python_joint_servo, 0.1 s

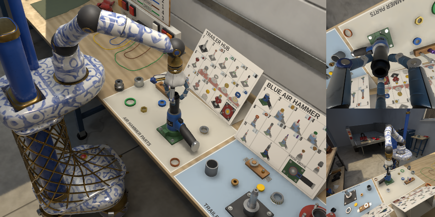R joints 91 45 52 94 140 -60 114, 344 -415 210, 2 -2 -100, 77 63 0, 41, tips 0 -29 145, 25 14 146, -23 15 145. Torso joints 590. Base. Camera -379 -1334 1231, 43 60 -68, 81 -58 0
arm.servo_j([1.583, 0.786, 0.906, 1.636, 2.442, -1.045, 1.989])
arm.gripper.move(0.041)
arm.move_thumb(0.000, -0.029, 0.145)
arm.move_index(0.025, 0.014, 0.146)
arm.move_middle(-0.023, 0.015, 0.145)
torso.move(0.590)
base.move(0.000, 0.000, 0.000)

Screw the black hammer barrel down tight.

arm.servo_j([1.618, 0.818, 0.968, 1.638, 2.386, -1.070, 1.685])
arm.gripper.move(0.043)
arm.move_thumb(0.000, -0.030, 0.145)
arm.move_index(0.026, 0.015, 0.146)
